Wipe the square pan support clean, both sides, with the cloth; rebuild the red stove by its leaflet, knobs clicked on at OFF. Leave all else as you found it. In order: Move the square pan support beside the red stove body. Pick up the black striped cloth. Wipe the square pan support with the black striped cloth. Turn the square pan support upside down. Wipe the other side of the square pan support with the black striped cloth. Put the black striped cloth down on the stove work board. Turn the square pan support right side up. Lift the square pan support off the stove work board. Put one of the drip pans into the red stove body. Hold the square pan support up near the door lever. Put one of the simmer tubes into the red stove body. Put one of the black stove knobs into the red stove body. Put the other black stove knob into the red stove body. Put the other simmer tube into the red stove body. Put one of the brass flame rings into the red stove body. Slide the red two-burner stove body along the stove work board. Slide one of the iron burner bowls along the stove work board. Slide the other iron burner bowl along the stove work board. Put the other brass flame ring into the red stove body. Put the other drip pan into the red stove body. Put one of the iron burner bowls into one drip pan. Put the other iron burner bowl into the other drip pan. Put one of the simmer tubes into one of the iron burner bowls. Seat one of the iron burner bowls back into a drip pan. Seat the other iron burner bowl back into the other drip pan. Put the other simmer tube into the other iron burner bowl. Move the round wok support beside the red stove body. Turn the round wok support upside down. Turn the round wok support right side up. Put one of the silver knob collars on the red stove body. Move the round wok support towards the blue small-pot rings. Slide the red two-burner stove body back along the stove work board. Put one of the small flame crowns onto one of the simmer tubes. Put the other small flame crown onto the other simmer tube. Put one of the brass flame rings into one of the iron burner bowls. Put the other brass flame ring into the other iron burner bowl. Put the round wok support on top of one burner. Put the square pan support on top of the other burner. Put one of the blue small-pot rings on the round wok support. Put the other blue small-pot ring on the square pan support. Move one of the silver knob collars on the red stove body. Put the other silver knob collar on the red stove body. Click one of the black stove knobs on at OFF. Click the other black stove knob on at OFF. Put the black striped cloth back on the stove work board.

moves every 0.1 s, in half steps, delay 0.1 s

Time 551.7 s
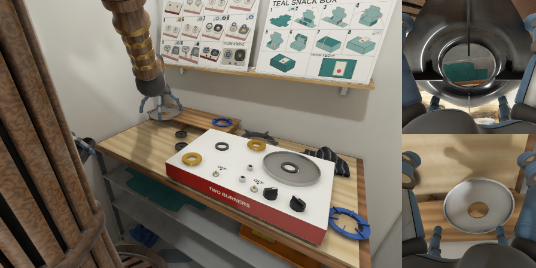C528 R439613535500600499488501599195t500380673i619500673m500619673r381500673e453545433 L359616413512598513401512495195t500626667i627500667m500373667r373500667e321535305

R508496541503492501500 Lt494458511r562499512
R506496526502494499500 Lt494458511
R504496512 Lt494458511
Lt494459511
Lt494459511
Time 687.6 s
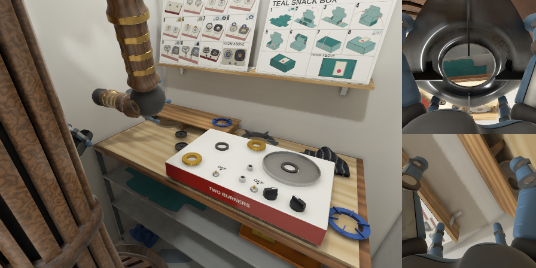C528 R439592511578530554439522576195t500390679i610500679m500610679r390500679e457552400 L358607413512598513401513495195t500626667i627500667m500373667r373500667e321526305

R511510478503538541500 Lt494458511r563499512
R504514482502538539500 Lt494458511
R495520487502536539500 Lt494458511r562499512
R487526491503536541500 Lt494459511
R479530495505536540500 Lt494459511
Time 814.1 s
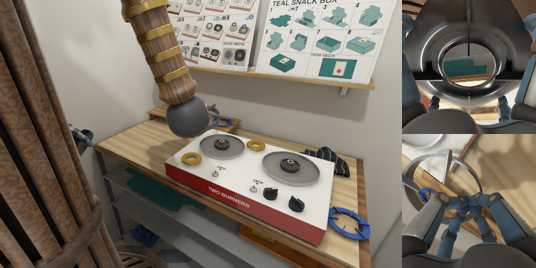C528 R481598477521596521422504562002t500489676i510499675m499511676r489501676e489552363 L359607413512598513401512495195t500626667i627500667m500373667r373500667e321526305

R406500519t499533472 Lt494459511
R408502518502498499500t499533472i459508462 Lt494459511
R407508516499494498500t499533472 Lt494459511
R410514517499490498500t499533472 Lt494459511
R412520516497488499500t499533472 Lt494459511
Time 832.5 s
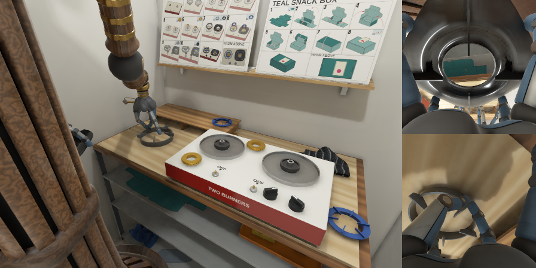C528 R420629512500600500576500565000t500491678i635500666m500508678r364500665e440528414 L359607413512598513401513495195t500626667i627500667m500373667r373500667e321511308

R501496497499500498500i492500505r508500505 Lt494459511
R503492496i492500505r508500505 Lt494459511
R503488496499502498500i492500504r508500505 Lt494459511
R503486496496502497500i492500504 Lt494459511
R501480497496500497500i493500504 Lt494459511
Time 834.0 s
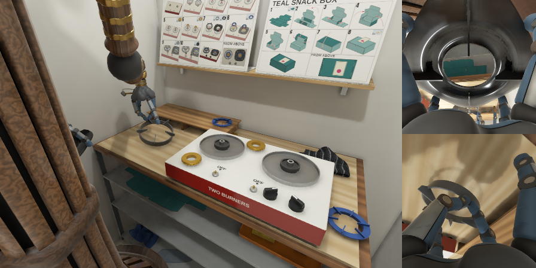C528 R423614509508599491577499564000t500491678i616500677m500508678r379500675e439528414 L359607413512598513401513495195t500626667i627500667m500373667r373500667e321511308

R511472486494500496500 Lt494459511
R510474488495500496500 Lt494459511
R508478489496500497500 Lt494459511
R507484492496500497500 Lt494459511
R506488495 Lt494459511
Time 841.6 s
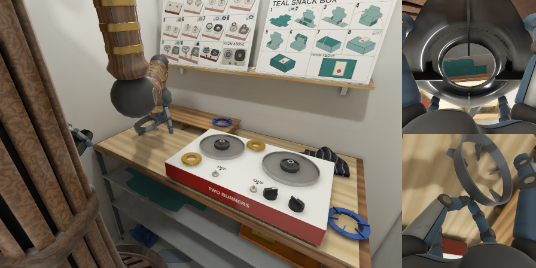C528 R443606485484597519576500565000t500491678i616500677m501508678r379500676e458540367 L359607413512598513401512495195t500626667i627500667m500373667r373500667e321511308

R512524485493500495500 Lt494459511
R512526485492500493500 Lt494459511
R512526485492500493500 Lt494459511
R511526486495500494500 Lt494459511
R509526487495500494500 Lt494459511
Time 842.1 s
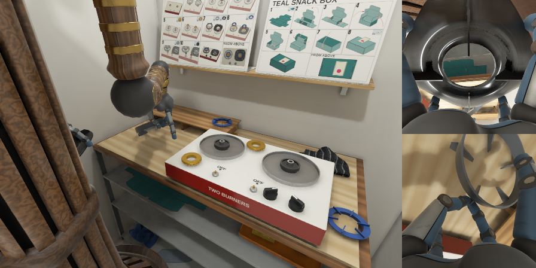C528 R447614480489599512576500565000t500491678i616500677m501508678r379500676e458539368 L359607413512598513401512495195t500626667i627500667m500373667r373500667e321511308

R509526487495500494500 Lt494459511
R508528489495500494500 Lt494459511
R508528489495500496500 Lt494459511
R506528490496500497500 Lt494459511
R506528490496500497500m498481488 Lt494459511
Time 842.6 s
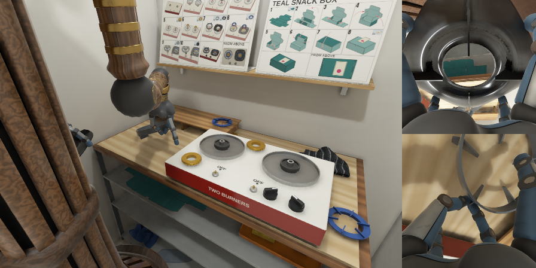C528 R450622477494600507576500565000t500491678i616500677m501508678r379500676e457539369 L359607413512598513401512495195t500626667i627500667m500373667r373500667e321511308

R507526492 Lt494459511
R505522493499500498500 Lt494459511
R504522494499500498500 Lt494459511
R502522495 Lt494459511
R502522495499500498500 Lt494459511
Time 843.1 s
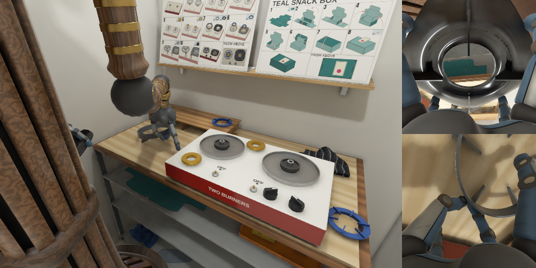C528 R451629476495600506576500565000t500491678i616500677m500508678r379500676e457539370 L359607413512598513401512495195t500626667i627500667m500373667r373500667e321511308

R502520495 Lt494459511
R503520496497500499500 Lt494459511
R501516497 Lt494459511
R501508497 Lt494459511
R499502498 Lt494459511
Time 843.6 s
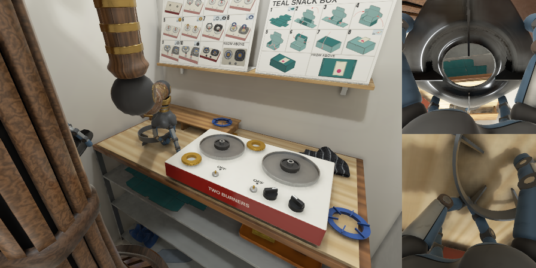C528 R451635475496600504576501565000t500491678i616500677m500508678r379500676e457539371 L359607413512598513401512495195t500626667i627500667m500373667r373500667e321511308

Lt494459511
Lt494459511
Lt494459511
Rt501514492m499480487 Lt494459511
Rt501524483i503500498m499465472r498500498 Lt494459511
R502500499499500498500t501535470m499452451 Lt494459511
Rt501535469i501500499m499451450r501500500 Lt494459511
R499500498498500496500t501535470r505500502 Lt494459511
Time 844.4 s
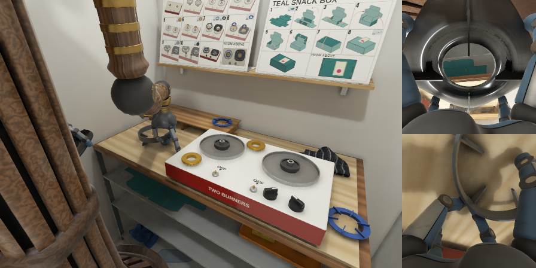C528 R452635475497600504576500565000t500492677i618500676m500508678r378500674e457539372 L359607413512598513401512495195t500626667i627500667m500373667r373500667e321511308

R499500498495500496500t501534471i498500501 Lt494459511
R497500499495500496500t501534471r504500502 Lt494459511
R499500498496502497500 Lt494459511
Rt501531474m499455456 Lt494459511
R501500497t500515490m499476484 Lt494459511
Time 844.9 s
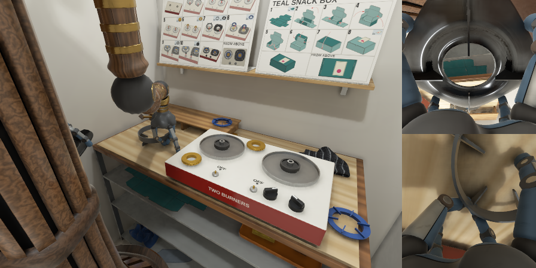C528 R451635475499600501577500564000t500492677i616500676m500508678r383500677e456539374 L359607413512598513401512495195t500626667i627500667m500373667r373500667e321511308

Rt500499500m499500500r499500499 Lt494459511
Rm500501500 Lt494459511
Rt500499499m500502500 Lt494459511
Rt500499499m500502500 Lt494459511
Rt500497499m500504500 Lt494459511
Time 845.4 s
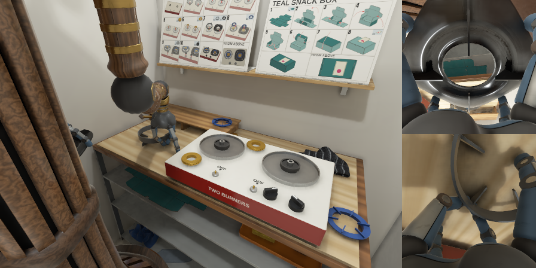C528 R451635475500600501577500564001t500489678i616500677m500509678r383500676e456539374 L359607413512598513401513495195t500626667i627500667m500373667r373500667e321511308

Rt500492501i514500492m500511501r487500494 Lt494459511
Rt500490501i520500488m500513501r480500489 Lt494459511
Rt500490502i520500488m500512502r481500488 Lt494459511
Rt500492502i516500489m500509502r486500490 Lt494459511
Rt500497501i512500491m500504501r489500491 Lt494459511
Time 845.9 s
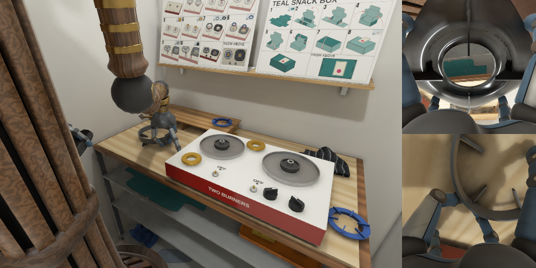C528 R451635475500600501577500564020t500480678i634500666m500520678r365500667e456539374 L359607413512598513401512495195t500626667i627500667m500373667r373500667e321511308

R501500497t500508497i504500497m500489495r496500497 Lt494459511
R502496495t500518490i495500504m500474485r502500502 Lt494459511
R505490493t500527483i492500506m500462473r506500505 Lt494459511
R505480493t500519487i492500506m500472479r508500507 Lt494459511
R504472494t500509494i492500506m500486490r509500507 Lt494459511
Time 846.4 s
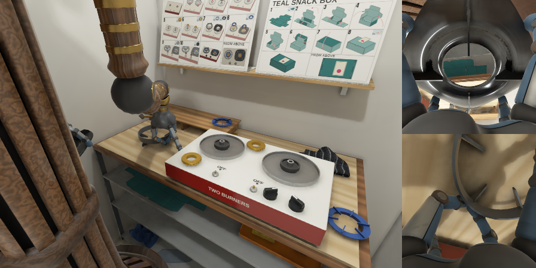C528 R452634474500600501577500564000t500492671i639500663m500504669r359500662e456539373 L359607413512598513401513495195t500626667i627500667m500373667r373500667e321511308

R504464494t500504498i492500505m500493496r509500507 Lt494459511
R503458496t500488507i511500491m500516510r493500494 Lt494459511
R501454497t500491505 Lt494459511
R499452498t500493504i513500490m500515509 Lt494459511
R498452501r492500493 Lt494459511
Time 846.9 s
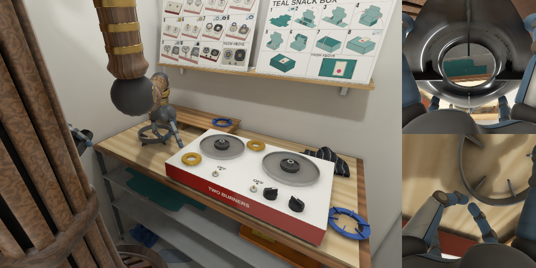C528 R453625474500600501577500564010t500483677i641500661m500513675r362500664e457539370 L359607413512598513401513495195t500626667i627500667m500373667r373500667e321511308

R495450503 Lt494459511
R496454505 Lt494459511
R496460505t500499500 Lt494459511
R495470503 Lt494459511
R496478502 Lt494459511
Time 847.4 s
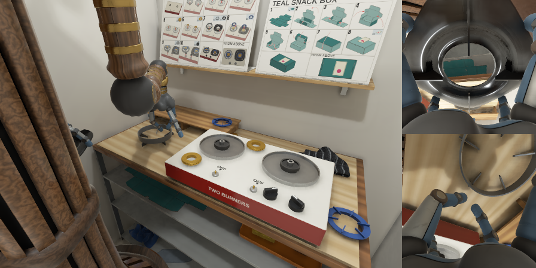C528 R452612475500600501577500564019t500481678i646500657m500520679r354500658e457539370 L359607413512598513401513495195t500626667i627500667m500373667r373500667e321511308

Lt494459511
R500496500 Lt494459511
Lt494459511
Lt494459511
Lt494459511
Rt500492504i497500503m500508503r503500503 Lt494459511
Rt500467509i488500510m500533508r512500509 Lt494459511
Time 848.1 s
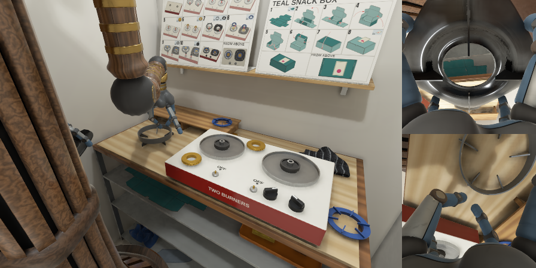C528 R451609475500600501577500564019t500481678i646500657m500520679r354500658e457539371 L359607413512598513401512495195t500626667i627500667m500373667r373500667e321511308

Rt500442508i475500517m500564507r525500517 Lt494459511
Rt500427498i469500518m500576498r531500518 Lt494459511
Rt500442491i475500512m500559492r524500512 Lt494459511
Lt494459511
Ri495500502 Lt494459511
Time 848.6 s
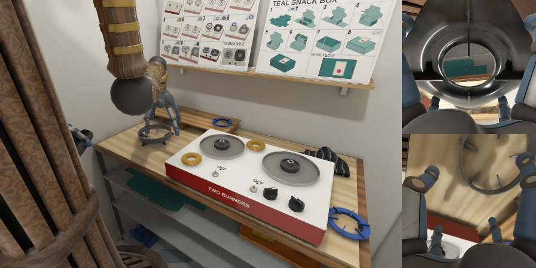C528 R451609475500600501577500564177t500401683i615500677m500597684r385500677e457539371 L359607413512598513401512495195t500626667i627500667m500373667r373500667e321511308

Lt494459511
Lt494459511
Rt500501500 Lt494459511
Rt500504500i499500500m500499499r502500500 Lt494459511
R498496496501496497500t500509500i493500500m500494500r507500500 Lt494459511
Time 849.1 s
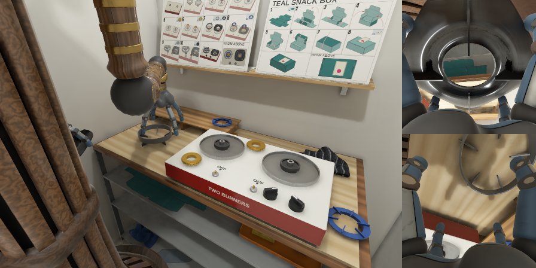C528 R451609475500600501577500564195t500389679i610500679m500610679r390500679e457539371 L359607413512598513401512495195t500626667i627500667m500373667r373500667e321511308

R498490496503490496500t500512500i488500500m500489500r512500500 Lt494459511
R495484496507480496500t500510500i489500500m500488500r512500500 Lt494459511
R494478496512470494500t500508500i490500500m500489500r511500500 Lt494459511
R493470495515460490500t500505500i490500500m500490500r511500500 Lt494459511
R490464494519454488500t500505500i490500500m500490500r510500500 Lt494459511
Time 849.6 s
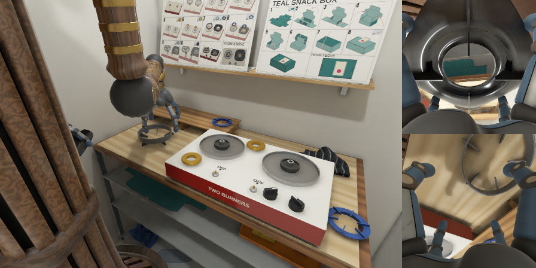C528 R451606475503600506566494574171t500405679i596500679m500595679r405500679e457540367 L359607413512598513401513495195t500626667i627500667m500373667r373500667e321511308

R489464492519450488500t500506500i497500500m500496500r504500500e526496453 Lt494459511
R489464492519450488500t500507500i496500500m500496500r503500500 Lt494459511
R490462494520450486500t500498500m500497500r504500500 Lt494459511
R491464496520452486500t500510501i477500500m500477500r524500500 Lt494459511
R487466493518454482500t500501500i499500500m500499500r501500500 Lt494459511
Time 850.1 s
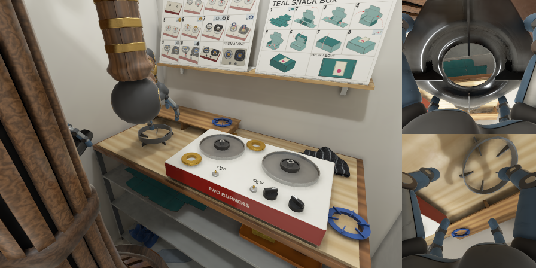C528 R448596475507596526524473593154t500412679i587500679m500586679r415500679e463539355 L359607413512598513401513495195t500626667i627500667m500373667r373500667e321511308

R487466491519456477500t500502499i503500499 Lt494459511
R485468492520458474500t500498499m500510499 Lt494459511
R485470492521460471500 Lt494459511
R484470490520460469500 Lt494459511
R485470488519458468500 Lt494459511
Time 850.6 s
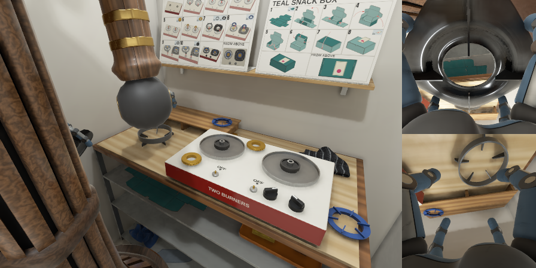C528 R445587474513588546477457587149t500415679i584500679m500584679r416500679e471536344 L359607413512598513401513495195t500626667i627500667m500373667r373500667e321511308

R486470489522458468500e551484467 Lt494459511
R486472489522460468500e554482470 Lt494459511
R487472491521462467500 Lt494459511
R487472491519462468500 Lt494459511
R485474492517464467500 Lt494459511
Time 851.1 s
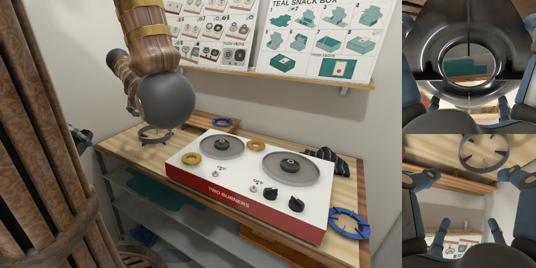C528 R441579472516572567434457561150t500415679i584500679m500584679r416500679e484532336 L359606413512598513401513495195t500626667i627500667m500373667r373500667e321511308

R486478494515470463500 Lt494459511
R487482493514474457500 Lt494459511
R487482496512476453500 Lt494459511
R487484496511478452500 Lt494459511
R488484495513480451500e515498517 Lt494459511
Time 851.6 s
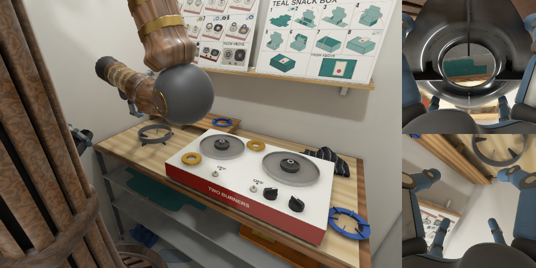C528 R437572471519556581408482534150t500415679i584500679m500584679r416500679e491529335 L359606413512598513401512495195t500626667i627500667m500373667r373500667e321511308

R487484493514480448500e518498518 Lt494459511
R488484495512478449500 Lt494459511
R488486495512478449500 Lt494459511
R488484495512478449500 Lt494459511
R488484495513478451500 Lt494459511
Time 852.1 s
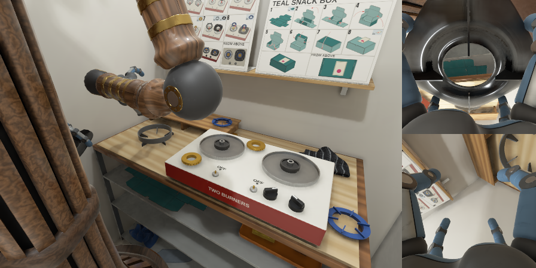C528 R434567470523536590405526514150t500415679i584500679m500584679r416500679e496528339 L359607413512598513401512495195t500626667i627500667m500373667r373500667e321511308

R491484496513480451500 Lt494459511
R491486496511482456500 Lt494459511
R492488497509484461500e522494513 Lt494459511
R495490498506488472500 Lt494459511
R496494497505492484500 Lt494459511
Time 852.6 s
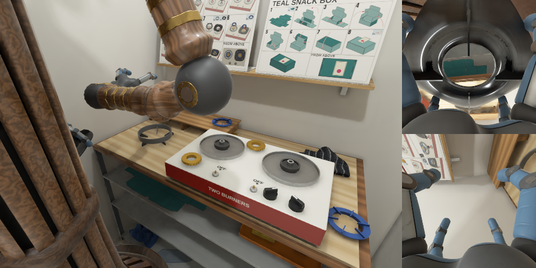C528 R431562469517517597423564502150t500415679i584500679m500584679r416500679e501527341 L359606413512598513401512495195t500626667i627500667m500373667r373500667e321511308

R497496499503496492500 Lt494459511
Lt494459511
Lt494459511
Lt494459511
Lt494459511
Lt494459511
Lt494459511
R498500501 Lt494459511
Lt494459511
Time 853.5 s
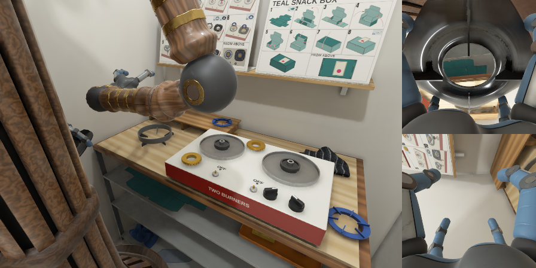C528 R430561469515514598429570501150t500415679i584500679m500584679r416500679e502526342 L359606413512598513401512495195t500626667i627500667m500373667r373500667e321511308

Lt494459511
Lt494459511
Lt494459511
R499502498 Lt494459511
R499506498 L499496498t494459511
R500514500e501514502 Lt494459511e500510496
R500522500e501526502 Lt494459511e499520494
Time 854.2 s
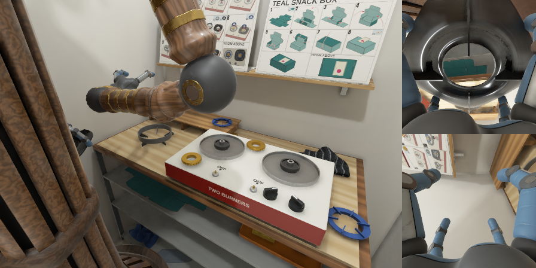C528 R430562469515514598429570501150t500415679i584500679m500584679r416500679e502526342 L359606413512598513401512495195t500626667i627500667m500373667r373500667e321511308

R500528500e502532499 Lt494459511e499528494
R500530500e500534500 L500496500t494459511e499528494
R499534498e500536500 Lt494459511e500532496
R499536498e500538500 Lt494459511e500534496
R500536500e500538500 Lt494459511e500532496
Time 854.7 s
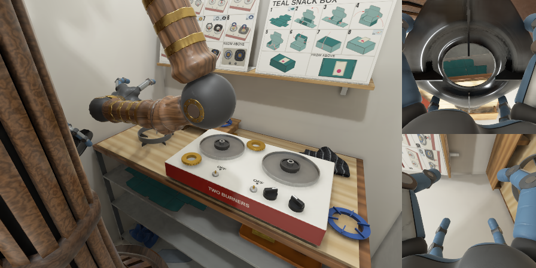C528 R430571469515514598429570501150t500415679i584500679m500584679r416500679e502535342 L359606413512598513401512495195t500626667i627500667m500373667r373500667e321518306

R500532500e500534500 Lt494459511e498530496
R498526501e500528500 L500500500t494459511e499526498
R498520501e500520500 Lt494459511e499520498
R500512500e500512500 Lt494459511
R499506498 Lt494459511
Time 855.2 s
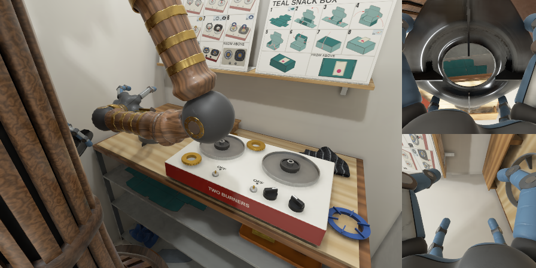C528 R430578469515514598429570501150t500415679i584500679m500584679r416500679e502543342 L359606413512598513401513495195t500626667i627500667m500373667r373500667e321526305

Lt494459511
Lt494459511
R500500500 Lt494459511
Lt494459511
R500502500 L498500501t494459511
R500508500e500510500 L500508500t494459511e500510500
R500522500e500524500 L499520498t494459511e500522500
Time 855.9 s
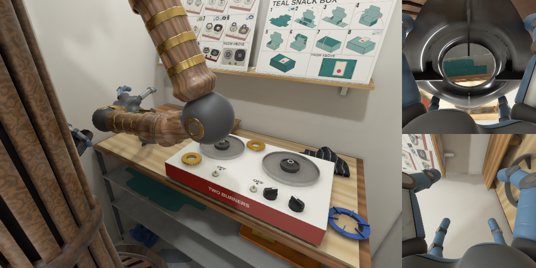C528 R430579469515514598429570501150t500415679i584500679m500584679r416500679e502544342 L359607413512598513401512495195t500626667i627500667m500373667r373500667e321526305

R499534498e500536500 L499532498t494459511e501536497
R499544498e500542500 L500544500t494459511e500542500
R500554500e496544502 L500554500t494459511e499544503
R498550501e498542501 L500548500t494459511e500542500
R498542501e500542500 L497538499t494459511e500540500
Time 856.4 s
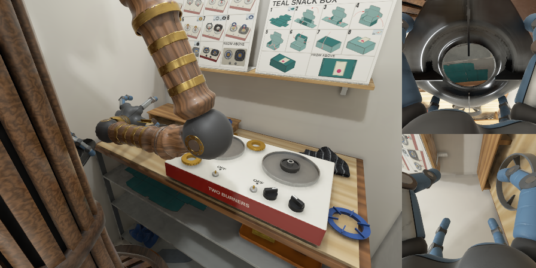C528 R430591469515514598429570501150t500415679i584500679m500584679r416500679e502553342 L359619413512598513401512495195t500626667i627500667m500373667r373500667e321536305

R500538500e500542500 L499536498t494459511e499540498
R500538500e502542499 L500538500t494459511e500542500
R499542498e500542500 L500540500t494459511e500542500
R499540498e500542500 L500538500t494459511e500542500
R500542500e500542500 L500540500t494459511e500542500
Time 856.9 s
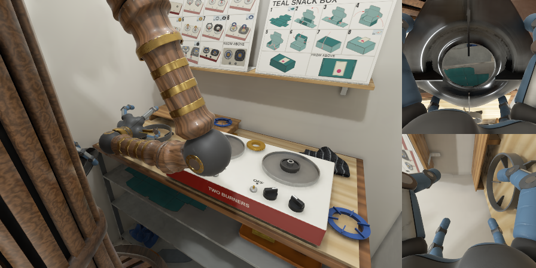C528 R430602469515514598429570501150t500415679i584500679m500584679r416500679e502565342 L359630413512598513401512495195t500626667i627500667m500373667r373500667e321547305

R500540500e500542500 L500538500t494459511e500540500
R500540500e500540500 L497538499t494459511e500540500
R500536500e502540499 L499534498t494459511e499540498
R500526500e502538499 L500524500t494459511e501538497
R499512498e502522499 L500510500t494459511e502522499
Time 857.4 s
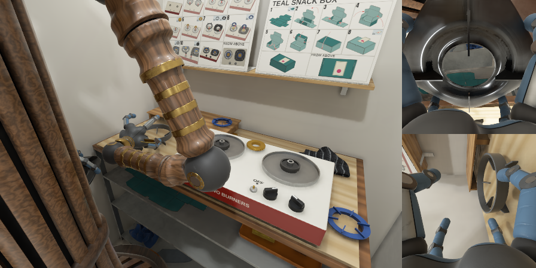C528 R430613469515514598429570501150t500415679i584500679m500584679r416500679e502576342 L359640413512598513401513495195t500626667i627500667m500373667r373500667e321558305

Lt494459511
Lt494459511
Lt494459511
R498500501 Lt494459511
Lt494459511
R498502501500502500500 Lt494459511
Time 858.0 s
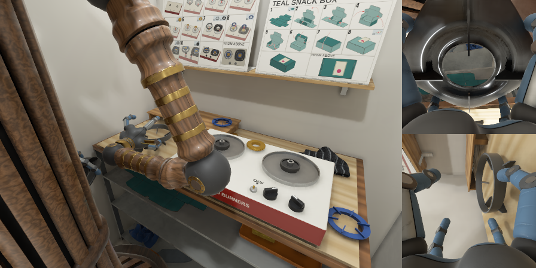C528 R430614469515514598429570501150t500415679i584500679m500584679r416500679e502579342 L359641413512598513401512495195t500626667i627500667m500373667r373500667e321561305

R496504502502506499500 Lt494459511
R492506506502510499500 Lt494459511
R488508511502514499500 Lt494459511
R486508516502518499500 Lt494459511
R484510517500520500500 Lt494459511
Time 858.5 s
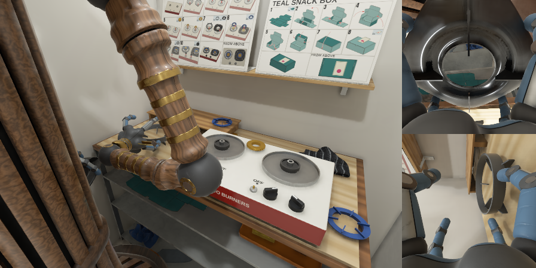C528 R429615470522513597429570507150t500415679i584500679m500584679r416500679e496582344 L359641413512598513401512495195t500626667i627500667m500373667r373500667e321561305

R489510517500516500500 Lt494459511
R494506519500512500500 Lt494459511
R499504525500508500500 Lt494459511
R504502529500504500500 Lt494459511
R506500533 Lt494459511
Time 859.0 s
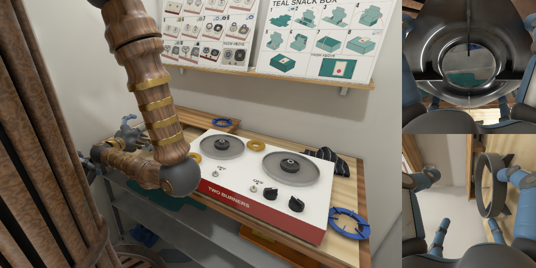C528 R427617475535512593431571517150t500415679i585500679m500585679r416500679e484587349 L359641413512598513401513495195t500626667i627500667m500373667r373500667e321561305

R506500538 Lt494459511
R506502542502500499500 Lt494459511
R506500542 Lt494459511
R506500542i499501501 Lt494459511
R508500541 Lt494459511
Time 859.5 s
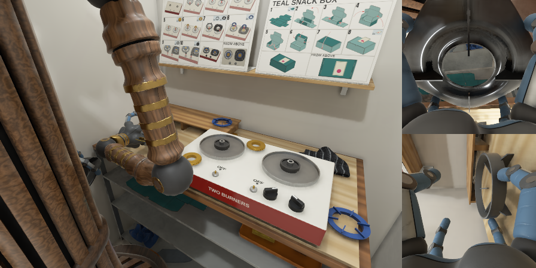C528 R429617486536511593432571518150t500415679i585499678m500585679r416500679e479588352 L359641413512598513401512495195t500626667i627500667m500373667r373500667e321561305

R508500541503500501500 Lt494459511
R508500541 Lt494459511
R508500541m500500501 Lt494459511
R510500542 Lt494459511
R511500539500500500500 Lt494459511
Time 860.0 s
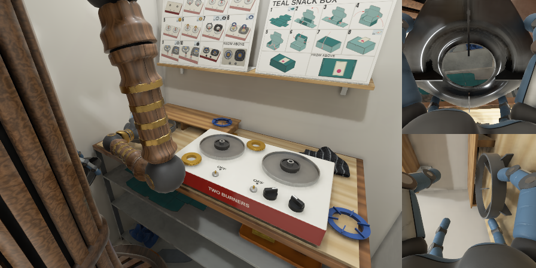C528 R430617497536510593432570519150t500415679i585500679m500585679r416500679e473590356 L359641413512598513401513495195t500626667i627500667m500373667r373500667e321561305

R511498539m501499500 Lt494459511
R511498539 Lt494459511
R512498541i498501500 Lt494459511
R512500541500502500500 Lt494459511
R512500541i498501499m500498500 Lt494459511
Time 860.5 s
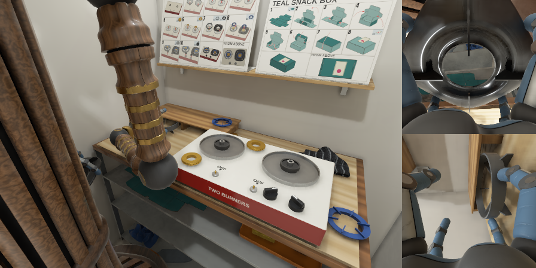C528 R433617509536511593432571519151t500415679i585500679m500585679r416500679e468591360 L359641413512598513401513495195t500626667i627500667m500373667r373500667e321561305

R513498538 Lt494459511
R515498537 Lt494459511
R519500537 Lt494459511
R519498537502502499500 Lt494459511
R521498536i500500501 Lt494459511
